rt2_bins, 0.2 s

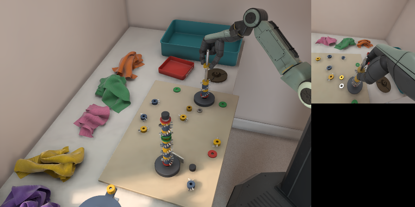R 198 -475 219, 36 7 -93, 22 -98 1, 14, tips 20 32 149, 21 75 150, 8 54 76, -14 51 68. Camera 879 333 960, -34 -65 -68, -86 50 -5

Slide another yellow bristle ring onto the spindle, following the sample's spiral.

0 127 128 98 128 128 128 254 128 131 128 129 126 127 128 128 128 128 128 128
